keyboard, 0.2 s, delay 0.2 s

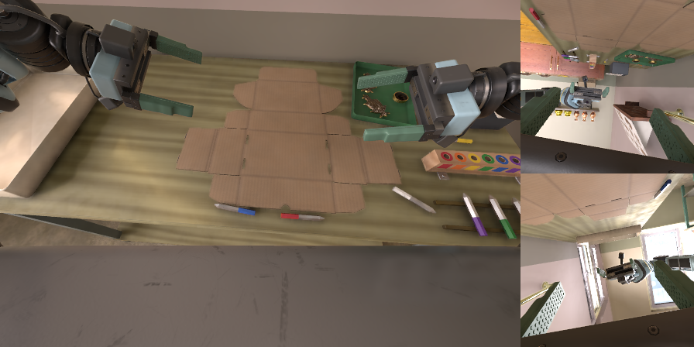R 187 231 253, -94 30 15, -14 5 -99, 110. L -121 212 292, 93 36 4, 1 -13 99, 110. Base. Head 0 62. Camera 409, 0 88 47, 100 0 0

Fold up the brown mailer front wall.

R> d2 f1 w2 k3 e3 j2 L> d7 f4 s1 k11 q7 l6
